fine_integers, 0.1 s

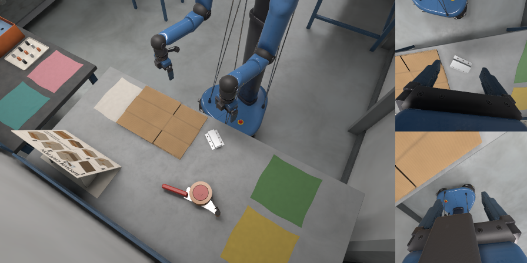R 479 -148 122, 0 0 -100, 0 -100 0, 94. L 425 293 192, 0 0 -100, 0 100 0, 94. Base. Camera 864 708 1239, -23 -36 -90, -78 62 -5
47945,-14837,12234,31411,-2,-8,9400,42490,29299,19176,-25,31406,-2,9400,0,0,0

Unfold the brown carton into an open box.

47953,-14834,12236,31415,0,-4,9400,42493,29292,19170,-23,31404,-6,9400,120,-119,35
